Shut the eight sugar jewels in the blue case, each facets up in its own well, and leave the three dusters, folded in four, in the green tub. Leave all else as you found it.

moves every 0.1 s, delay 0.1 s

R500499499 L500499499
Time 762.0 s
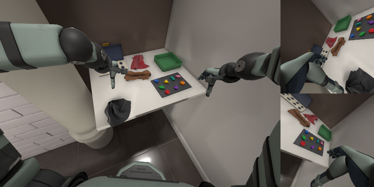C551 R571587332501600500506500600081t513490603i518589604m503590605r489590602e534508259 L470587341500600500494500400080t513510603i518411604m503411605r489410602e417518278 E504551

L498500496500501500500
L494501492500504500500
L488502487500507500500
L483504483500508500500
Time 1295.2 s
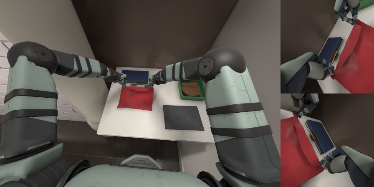C554 R519643370500600500475500597000t514535604i520540605m505537604r492536547e546544300 L471644371500600500460500408000t512467605i521460605m505462604r492464547e431545307 E505554

L500501500
R501500499
L501499499
R501499499
hold
R500496498 L500496498
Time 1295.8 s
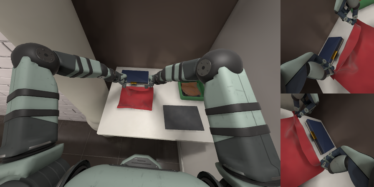C554 R519644370500600500475500597000t514535604i520540605m505537604r492536547e546546300 L471645372500600500460500408000t512467605i521460605m505462604r492464547e431546308 E505554

R500493496 L500493496
R500490494 L500490494
R500488492 L500488492
R500485491 L500484491
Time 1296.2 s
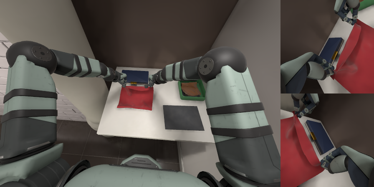C554 R519642369500600500475500597000t514535604i520540605m505537604r492536547e547543299 L471643371500600500460500408000t512467605i521460605m505462604r492464547e431544306 E505554

R500482490 L500482490
R500481489 L499482489e493489492
R500482488 L499482488e493489492
R499483488 L500482488e495488492
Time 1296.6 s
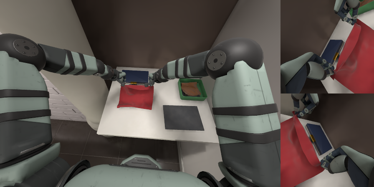C554 R518634365500600500475500597000t514535604i520540605m505537604r492536547e547536296 L470636367500600500461500408000t512467605i521460605m505462604r492464547e428538303 E505554

R499483488 L499483487
R500485487 L500485487
R500485486 L500486487
R499485486 L499485486
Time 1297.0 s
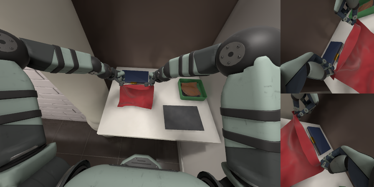C554 R518628361500600500475500597000t514535604i520540605m505537604r492536547e548530291 L470629362500600500460500408000t512467605i521460605m505462604r492464547e426533298 E505554

R499486486 L499485486
R500486488 L499486487
R500486490 L500487489
R500487491 L500488491
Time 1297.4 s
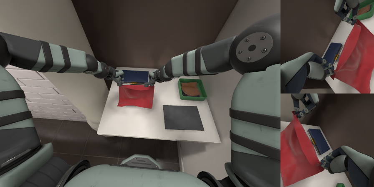C554 R517622355500600500475500597000t514535604i520540605m505537604r492536547e548524287 L470623357500600500460500408000t512467605i521460605m505462604r492464547e423528294 E505554

R500489492 L500488493
R500491495 L500490495
R500492497 L501492496
R501495497 L501494497
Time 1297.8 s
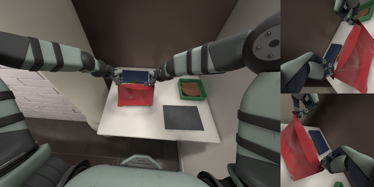C554 R517617353500600500475500597000t514535604i520540605m505537604r492536547e548520283 L469618354500600500460500408000t512467605i521460605m505462604r492464547e422524290 E505554

R501496498 L501496498
hold
hold
L500499499
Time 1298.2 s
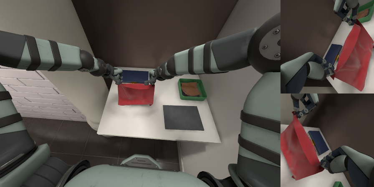C554 R517615352500600500475500597000t514535604i520540605m505537604r492536547e549519282 L469617354500600500460500408000t512467605i521460605m505462604r492464547e422523289 E505554

hold
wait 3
R501497499 L501497499
R501494499 L501494499
R501491499 L501490499
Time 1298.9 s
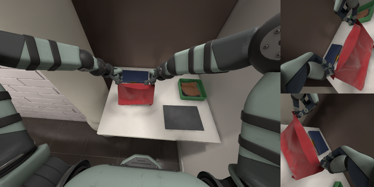C554 R517615352500600500475500597000t514535604i520540605m505537604r492536547e549519282 L469616354500600500460500408000t512467605i521460605m505462604r492464547e422523289 E505554

R501488499 L501488500
R501485500 L501485500
R500483500 L501483500
R500485497 L500484497
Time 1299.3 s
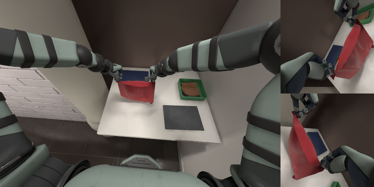C554 R517609353500600500475500597000t514535604i520540605m505537604r492536547e549517279 L469610354500600500461500408000t512467605i521460605m505462604r492464547e422521287 E505554

R500488494 L500488493
R500490489 L500490489
R499493485e505495492 L500493485
R499496481 L499496481
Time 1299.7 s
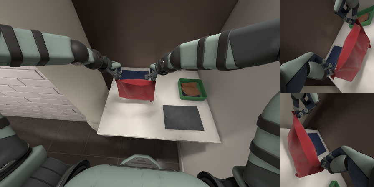C554 R517604350500600500475500597000t514535604i520540605m505537604r492536547e550514275 L469605351500600500460500408000t512467605i521460605m505462604r492464547e421518283 E505554

R499498478 L499498478
R499499476 L498499476
R499499476 L498500476
R498499476 L498500476
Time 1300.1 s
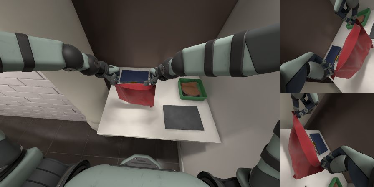C554 R516604340500600500475500597000t514535604i520540605m505537604r492536547e551510270 L468605342500600500460500408000t512467605i521460605m505462604r492464547e418516277 E505554

R499500477 L499499477e492498491
R499500480 L499499480
R499500484 L499500484
R500500488 L500500487
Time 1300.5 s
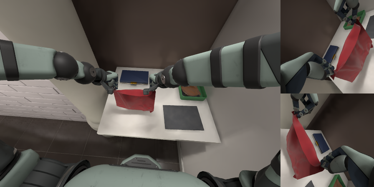C554 R515604332500600500475500597000t514535604i520540605m505537604r492536547e551507265 L467605333500600500460500408000t512467605i521460605m505462604r492464547e415515273 E505554

R500499490 L500500491
R500499494 L500499495
hold
hold
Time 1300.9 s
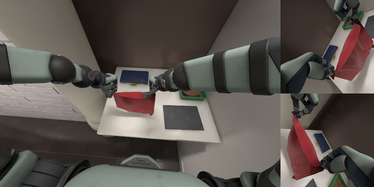C554 R515604329500600500475500597000t514535604i520540605m505537604r492536547e551506263 L467605330500600500460500408000t512467605i521460605m505462604r492464547e414514271 E505554

L501500499
hold
hold
hold
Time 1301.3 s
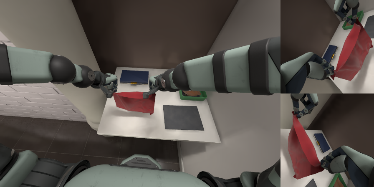C554 R515604329500600500475500597000t514535604i520540605m505537604r492536547e551506263 L467605330500600500460500408000t512467605i521460605m505462604r492464547e414514270 E505554

hold
hold
hold
hold
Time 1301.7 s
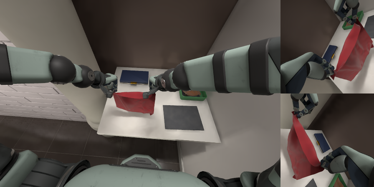C554 R515604329500600500475500597000t514535604i520540605m505537604r492536547e551506263 L467605330500600500460500408000t512467605i521460605m505462604r492464547e414514270 E505554

hold
R501503499 L501503499
R501507499 L501507499
R500512500 L501511500
R500515501 L501515501
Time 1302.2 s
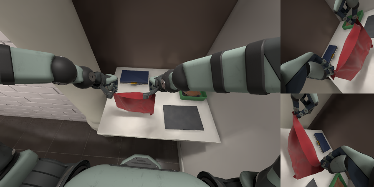C554 R515606329500600500475500597000t514535604i520540605m505537604r492536547e550507264 L467607331500600500460500408000t512467605i521460605m505462604r492464547e414515272 E505554

R500516501 L501516501
R501515501 L501515501
R501512503 L501512503
R501509506 L502509506
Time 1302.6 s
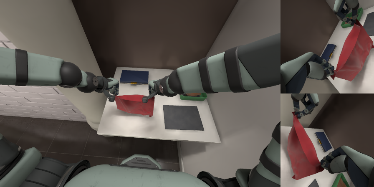C554 R515613329500600500475500597000t514535604i520540605m505537604r492536547e548510269 L467614331500600500460500408000t512467605i521460605m505462604r492464547e416517277 E505554

R502506510 L502505510
R502503513 L502503513
R502502514 L502502514
R503502514 L503501514
